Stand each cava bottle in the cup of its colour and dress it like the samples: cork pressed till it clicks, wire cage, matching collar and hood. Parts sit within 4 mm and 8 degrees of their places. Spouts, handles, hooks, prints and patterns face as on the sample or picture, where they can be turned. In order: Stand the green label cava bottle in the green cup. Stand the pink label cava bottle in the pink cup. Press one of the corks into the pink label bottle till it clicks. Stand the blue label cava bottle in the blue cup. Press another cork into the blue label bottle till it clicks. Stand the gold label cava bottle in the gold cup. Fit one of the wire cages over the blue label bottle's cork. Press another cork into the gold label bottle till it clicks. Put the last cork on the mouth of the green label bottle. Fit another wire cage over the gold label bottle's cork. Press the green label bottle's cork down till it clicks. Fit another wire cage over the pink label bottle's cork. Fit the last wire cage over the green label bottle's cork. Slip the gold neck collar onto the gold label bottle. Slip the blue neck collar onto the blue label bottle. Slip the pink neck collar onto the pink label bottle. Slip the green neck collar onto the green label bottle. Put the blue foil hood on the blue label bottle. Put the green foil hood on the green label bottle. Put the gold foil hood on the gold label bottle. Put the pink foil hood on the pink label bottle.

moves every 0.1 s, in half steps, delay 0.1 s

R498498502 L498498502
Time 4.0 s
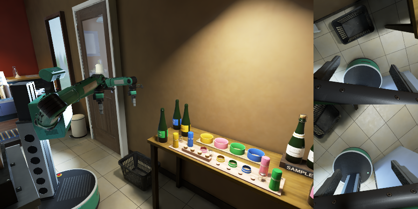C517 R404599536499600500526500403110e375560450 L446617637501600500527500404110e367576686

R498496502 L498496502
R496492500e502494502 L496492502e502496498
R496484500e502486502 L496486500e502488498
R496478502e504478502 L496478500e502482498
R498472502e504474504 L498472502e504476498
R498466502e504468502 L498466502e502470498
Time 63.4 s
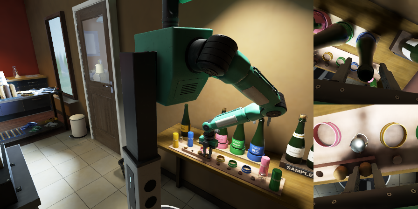C517 R581669498500600500574500432026e629561440 L661612501500600500587500451061e581529541

L485436514500504500500e497458536
L469448528500504500500e484464558
L444460550500504500500e473468584
R497500501 L425468567500504500500e461470600
R498484499 L415480575500506500500e449474604
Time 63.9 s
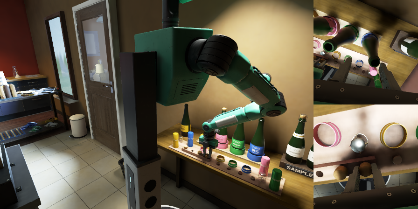C517 R581669498500600500574500432026e629561441 L655597507500600500585500447061e578518555

R500464500 L414486577499506502500
R507444500 L412492576499506502500
R520432498 L412494576500506500500
R540424499e538442488 L412498576500506500500e429488579
R558420500e541432483 L415500575499506502500e429486571
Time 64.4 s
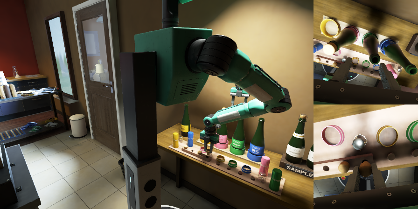C517 R584658498500600500574500432026e634555438 L633594528501600500582499443061e562512582

R570418500e541430475 L414500577501506503500e424488568
R573422500e536434471 L415500575501506503500e420492564
R574424501e532434470 L413502574500506500500e414494558
R574426501 L415502575500506500500e411492554
R575426499 L415504575
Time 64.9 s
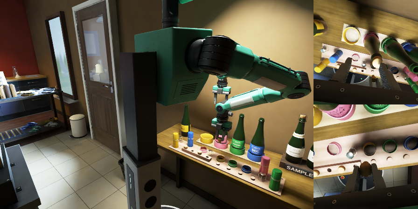C517 R602637499499600500573501432026e645536431 L610595548501600500578500438061e539509601

R577424500499500497500 L413506574501504503500
R579424501 L416506573502506501500
R577426500e506472483 L415508575500508500500e402496530
R577428500e510448471 L414510572500506500500e401494524
R580428499e509444477 L416510573500506500500e402498515
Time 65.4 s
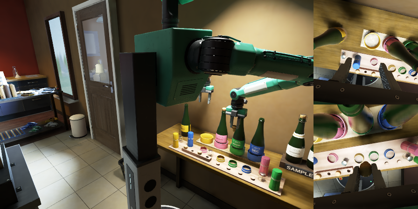C517 R623617499500600500574499432026e650522421 L587597569500600500575500434061e512507612

R583428501e507450476 L416512573501506503500e404500512
R583434499e503466479 L420514571501506503500e408502510
R584438500e503468483 L432512559500504500500e422500502
R584446500 L443512548500504500500
R574458501 L459508533
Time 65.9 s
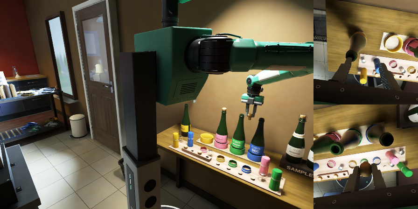C517 R645599500500600500573500432026e652509414 L566600588500600500572499430061e485507615

R564470499 L473502521
R549484497 L488500509
R532492498
R515496498 L499498497
hold
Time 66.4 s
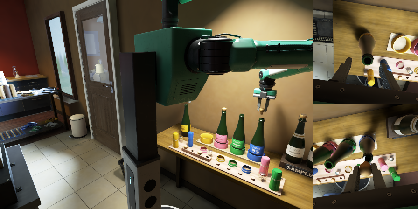C517 R661592500500600500574500432026e652507413 L560602594500600500571500429061e478507615

hold
hold
hold
hold
R499500495 L501498494
hold
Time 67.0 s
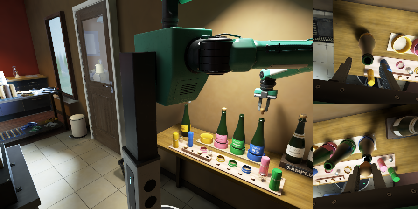C517 R661592500500600500573500432026e652507413 L560602594500600500571500429061e478507615

hold
hold
R499510495 L501512498
R499524495 L502528497
R500526496 L502544497
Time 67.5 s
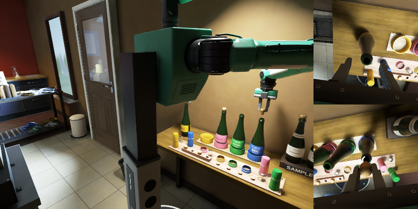C517 R661593500500600500573500432026e652508413 L560603594500600500571500429061e479508615

R499520497e499510509 L501550498
R499514497e499502509 L499548497
R499510497 L498540496
R499508497 L498528496
R498510496 L498518496501500498460
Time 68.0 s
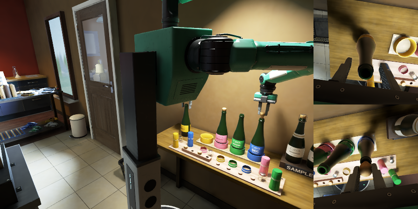C517 R662599499500600500573500432026e652510414 L561615593500600500571500429061e483512615

R498514496 L499510497501500498460
R499516497 L498504499500500500460
R499518497 L498500499500500500490
R498520499 L498500499502500501490
R498520499 L499500497502502501490
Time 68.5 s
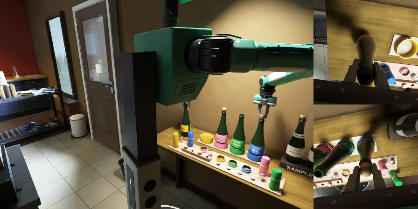C517 R662603499500600500573500432026e652512414 L561618593501600500571500429032e484514615

R498526496
R498530496
R498534496 L500498500
L500482500
L504460498
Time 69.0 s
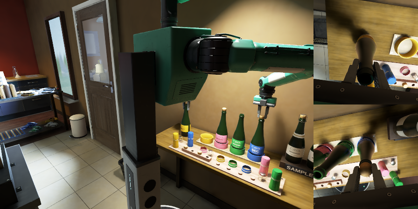C517 R662603500501600500573500432026e652513415 L560618593501600500570500429032e485514615

R499522495 L516438489500498500500e496472502
R497512493 L529426480498496499500
R498502492 L551434458501496498500
R497496493 L568448438501496498500
R499494495 L578464425501494498500
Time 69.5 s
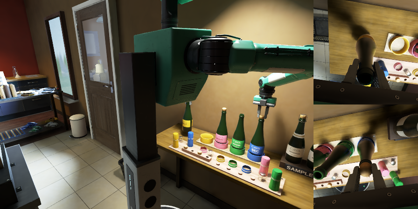C517 R662603500500600500573500432026e652513414 L566605589499600500572501430032e487509615

L582474423499494497500e602494489
L579480424499494497500
L577480427500494500500
L566486437
R497494498 L557488448501498498500e578502475
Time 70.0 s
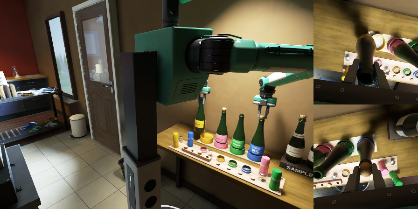C517 R662603499500600500573500432026e652513414 L587599570499600500575500434032e512508612

L539492463501496498500e554502481
L523494474e536500487
R497494498 L508494486
hold
L498494499
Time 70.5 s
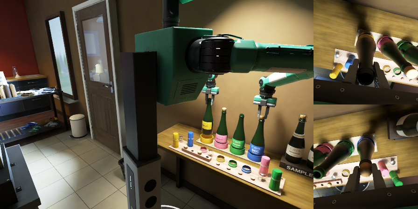C517 R662603499500600500573500432026e652513414 L597598561500600500577501436032e525509608

hold
hold
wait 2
L496496500
hold
hold
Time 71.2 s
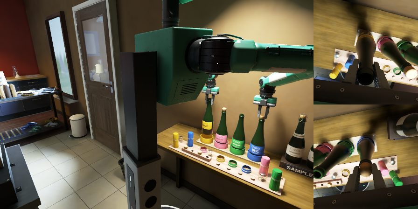C517 R662603499500600500573500432026e652513414 L598598561500600500577500436032e525509608

hold
R497496498500500500531 L498514496500496500500
R497498498500500500522 L499534495500492500500
R498500496 L498552496500490500500
L499556497500490500500
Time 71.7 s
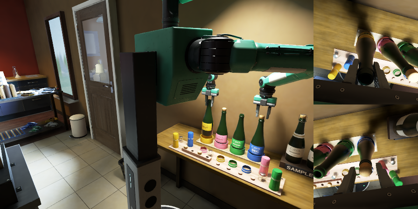C517 R661603499500600500573500432048e652513414 L597602561500600501579500438032e525511608

L497550498502492501500
R497496498 L498534499500494500500e511518493
R498482496 L497522498e511514493
R496468495 L497518498500498500530e510508495
R489470484500506500500 L497512498e510506495
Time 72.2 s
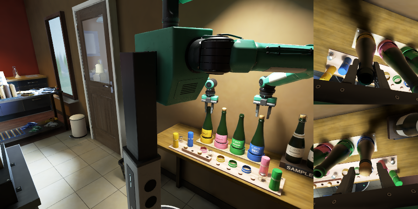C517 R662602499500600500574500432048e652512413 L598615561500600500582500443032e527518606

R484484472500514500500 L498510499e508508495
R477508456500524500500
R473524448500532500500e499506462
R474536442500536500500e498510464
R480540444500536500503
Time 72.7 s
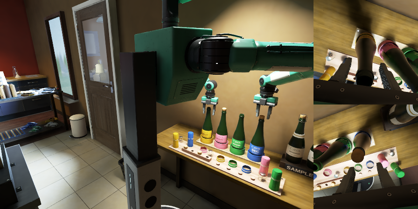C517 R657601491500600500561500421048e652510405 L598617561500600500583500444062e528519606

R485546447502536501500
R489548449502536501500 L498496499
R495550450499536502500 L497484498
R498552452499536502500 L493474496
R503556457500536500500e494528482 L478482487500502500500
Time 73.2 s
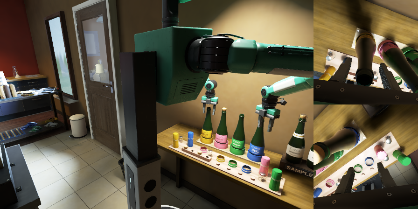C517 R654614477500600500531500405051e651516395 L597616560500600500583500444062e528518606

R505558461500536500500e495524485 L462502474500502500496
R509556466500534500503 L444526461500504500500
R513558466500534500500 L433544452500506500497
R515560467500536500500 L426556448500506500500e495532497
R514560469501536498500 L426560448500506500500
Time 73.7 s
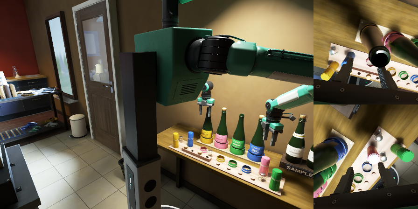C517 R656630466499600500498500400054e649524389 L587619553500600501581500441055e525521607

R515562472501536498500 L427564447500506500500
R518562471500536500500 L428566449500506500495
R518560474500536500500e493534508 L430568453500506500500e497552486
R517560475500536500503e492532509 L432570454500506500500e498554485
R516556477500532500500e492534509 L435572456498506499500e495558481
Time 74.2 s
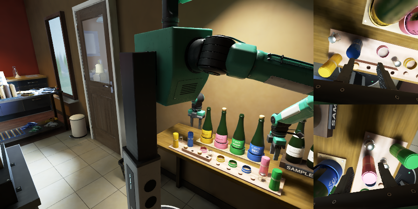C517 R661647458500600500465500406054e646533388 L567637539500600501578501437050e523534605

R516552477500530500500e490534508 L437572462498506499496e493558481
R512538484501524498500e494524510 L450562470500506500500
R507526488501516498500e495520509 L459554475
R503512495500508500500 L471540482500502500500
L480528490500502500500
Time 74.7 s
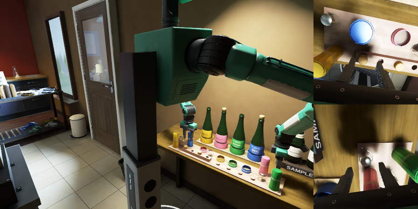C517 R665660453500600500443500418057e644540390 L553655530500600500574500433046e522548599

L489512496
hold
hold
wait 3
R497498501 L499498502
R496496502
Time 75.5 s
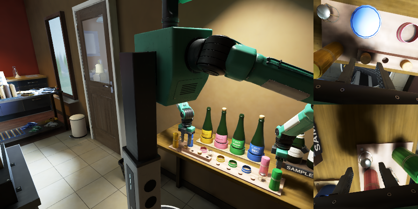C517 R665660453500600500442500419057e644540390 L551659529500600500574500432046e521551598

L500500500
hold
hold
R500514496500504500500 L496512500
R502532492500508500500 L493528500
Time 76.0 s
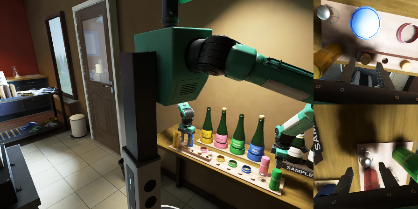C517 R665660453500600500442500419057e644540390 L551659529500600500574500432046e521551598

R501542494500508500500 L494536499
R498540499501506498500 L498534499
R498532499501504498500 L498528499
R498520499501502498477 L497518501500500500460
R499510502 L497510501500500500460e492510498
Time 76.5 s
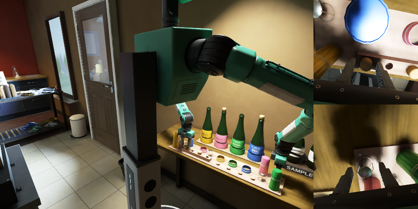C517 R666670452500600500437500422057e642547393 L550667529500600500574500432046e520556596

R497506501500500500500 L497506501500500500460
L497502501500500500473
hold
R498502499500500500497
hold
hold
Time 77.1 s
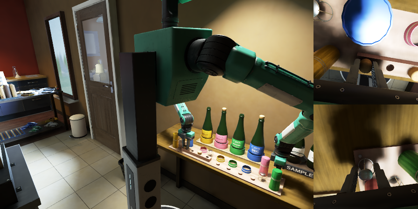C517 R666671452500600500437500422036e641549394 L550668529500600500574500432026e519557595

R498498499 L497500501
R498482499 L497484501
R497460501500498500500e511472490 L499464502
R499438506500486500500e514458488 L504444505
R499426513501476498500e516456489 L509430508
R500422519501468498500 L523418516
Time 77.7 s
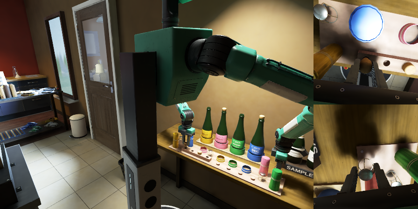C517 R666662453500600500443500418036e643543392 L551660529500600500574500432026e519553598

R502422524498464499500 L535412523e507438527
R504422528498464499500 L543410526e510432527
R503424530500464500500 L545410530e510432522
R501426529500464500500 L545412530e506436520
R501424529500464500500 L547412531e505434519
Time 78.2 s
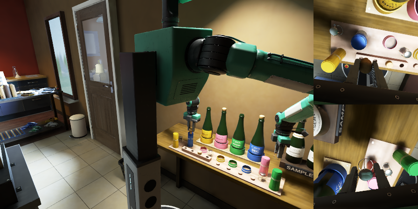C517 R667642460501600500472500404036e647531390 L562636536500600500574500432026e520537605

R501424529500464500500 L545414530e505438515
R503424530500464500500 L549414532e503438514
R501426529497464501500 L549416534e504442509
R501426529498464499500 L549416534e498444511
R501426533500464500500 L553418537e504448505
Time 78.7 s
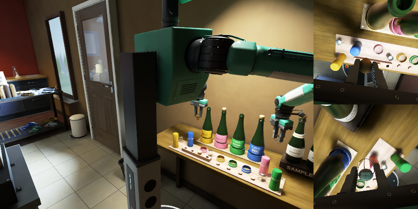C517 R668622469500600500506500400036e649521391 L575613545500600500574500432026e520521609

R500426535500464500500 L554422538e505452503
R498428538500464500500 L555430540e507462500
R495430539500464500500 L557438541e507466500
R491434541500464500500 L552454538
R490436548500464500500 L545468534
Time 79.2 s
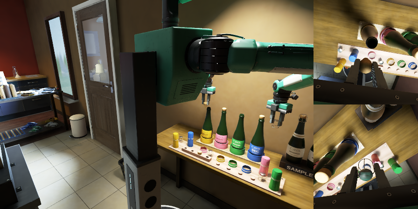C517 R668603479500600500539500408036e651512395 L590594556500600500574500432026e521508610

R486444554498464499500 L533484527
R481452559498464499500 L521492520
R475466560500466500500 L510498511
R474480554500470500500e501492552 L501498503
R477492542500478500500
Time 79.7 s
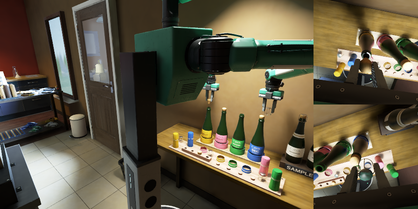C517 R664591494500600500567500426036e652507406 L597591561500600500574500432026e523507609

R483498527500486500500
R490500513500492500500
hold
hold
hold
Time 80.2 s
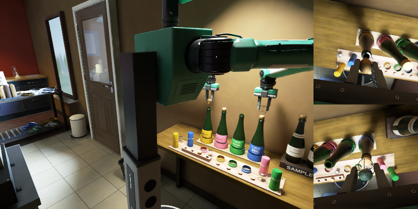C517 R661591500500600499574500433036e652506413 L597591561500600500574500432026e523507609

hold
hold
R499500497
hold
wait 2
R498514496 L498512499
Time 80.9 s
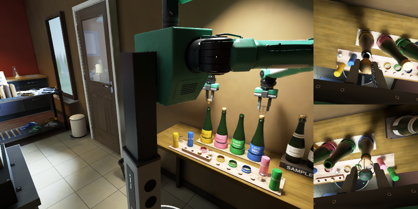C517 R661591500500600500574500432036e652507412 L597591561500600500574500432026e523507609

R497530493 L498524499
R498536496 L499528497
R498532499 L499524497e509508496
R498528499 L499516497
R497524498 L499510497
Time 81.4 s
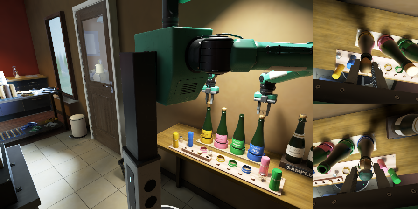C517 R661599499500600499574500432036e652510413 L597597561500600500574500432026e524509608

R497522498 L498508496
R498522499 L498510499
R498522499 L498514499
R498516499 L498516499
R498508499 L498518499
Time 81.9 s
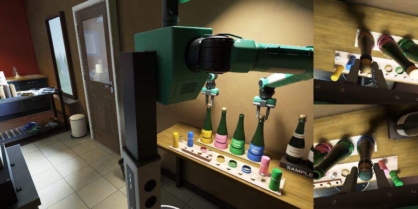C517 R661605499500600499574500432036e651514414 L597601561500600500574500432026e525511608

R498502499 L497520498
L498520499
L497526498
L497532498
L496534500
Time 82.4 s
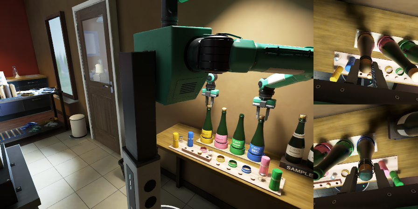C517 R661606499500600500574500433036e651515415 L597603561500600501574500432026e525512608

L496536500
L497532501
L497522501
L497512501
L497502501
L498494499
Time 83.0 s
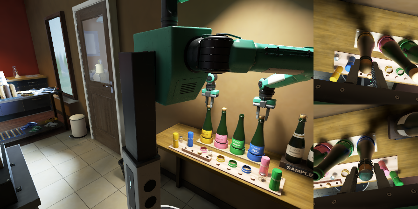C517 R661606499500600499574500432036e651515415 L597603561500600500574500432026e525513608

L497492498e505490499
Re500498507
hold
hold
hold
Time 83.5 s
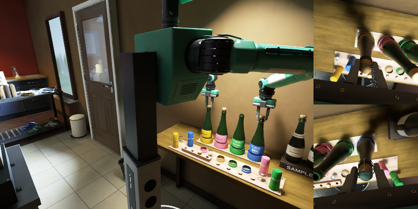C517 R661606499500600499574500432036e652514415 L597603561500600500574500432026e525512608

R498502496500500500520
hold
R498500496
hold
hold
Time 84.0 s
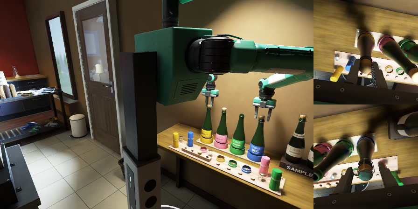C517 R661606499500600499574500432056e652514415 L597603561500600500574500432026e525512608

hold
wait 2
R498492499
R498474499
R496462495
R492464490
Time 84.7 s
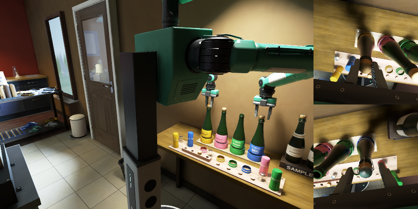C517 R662603499500600499574500432056e652513414 L597603561500600500574500432026e525512608

R483482482
R471508471
R456536461500500500497
R439556466e498526487
R425566473e498528496
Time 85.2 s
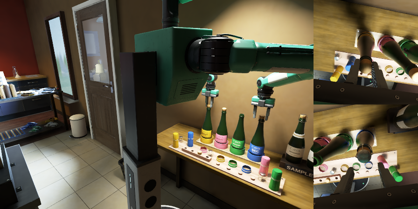C517 R654604493500600499574500432053e652512408 L597603561500600500574500432026e525512608

R414566488e496536514
R409562499e495540527
R406560509e493542538
R408558512502500501497e490546543
R406558516e487548548
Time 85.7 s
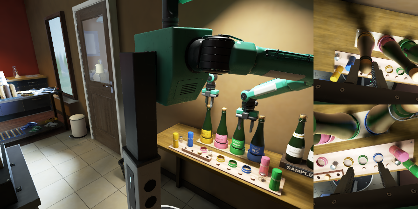C517 R631622492500600499574499433053e651521412 L597603561500600500574500432026e525512608

R407556519
R405554522
R407554523
R409554522
R409554522500500500497e467554559
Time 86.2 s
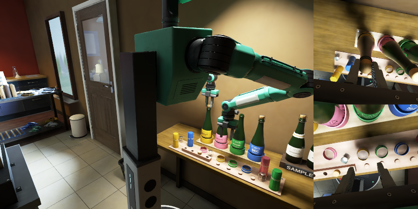C517 R606638498500600500574500433050e646536426 L597603561500600500574500432026e525512608

R409552522e462554559
R408552521e457556556
R410552521e453558551
R416548519e453554547
R430542516e457544537
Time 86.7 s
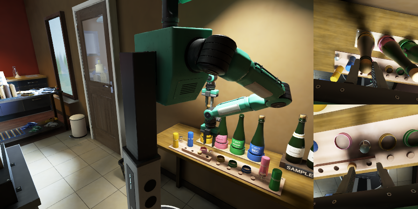C517 R582653505500600499574499433047e635551442 L597603561500600500574500432026e525512608

R445532514502502501497e465532528
R460522508502500501497
R475512503
R488504500
hold
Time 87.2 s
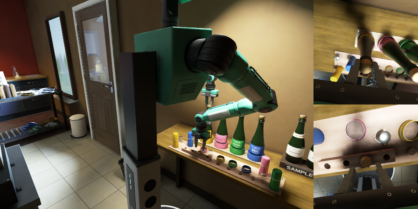C517 R571660508500600500574500433044e626560449 L597603561500600500574500432026e525512608

hold
hold
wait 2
R499512497 L497496501500500500531
R499528497 L498498503500500500522
R499536497
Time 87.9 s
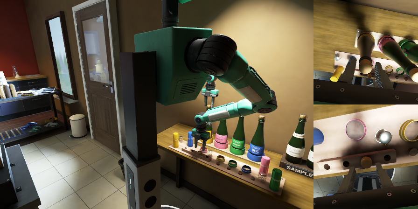C517 R571662508500600500574500433044e625560449 L597602562500600500574500432049e525512608

R499534497
R499526497
R499518497500500500460 L498496496
R499510497501500498460 L498482496
R498504499501500498460 L494468494500498500500
